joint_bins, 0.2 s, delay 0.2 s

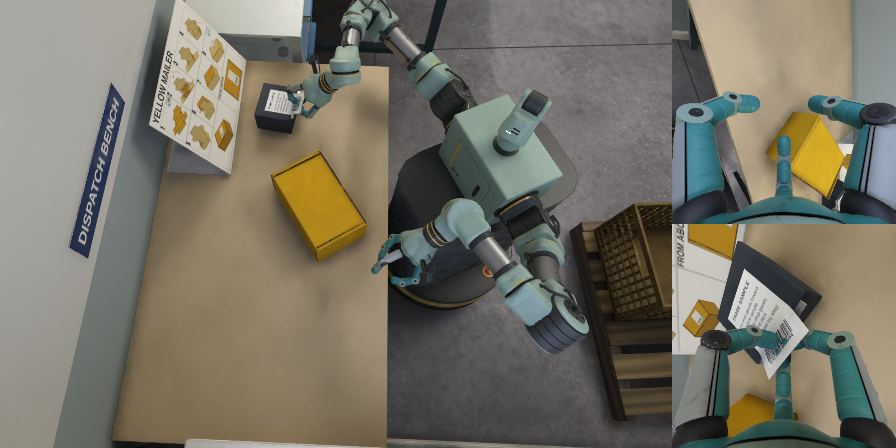R joints 128 72 -104 129 -147 124 43, 442 -421 75, 48 -34 -81, -66 47 -59, 3, tips 0 -15 133, 7 3 133, -7 3 133. L joints 141 41 -102 133 -123 97 63, 454 160 171, 72 1 -69, 69 1 72, 60, tips 0 38 140, 33 -19 140, -33 -19 140. Torso joints 104. Base. Camera 695 379 1278, -15 -31 -94, -91 41 1

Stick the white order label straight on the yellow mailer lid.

132 126 129 120 130 130 120 0 128 128 128 128 128 128 128 128 128 128 128 128 128 128 128 128 108 128 128 128 128 128 128 128 128 128 128 128 128 128
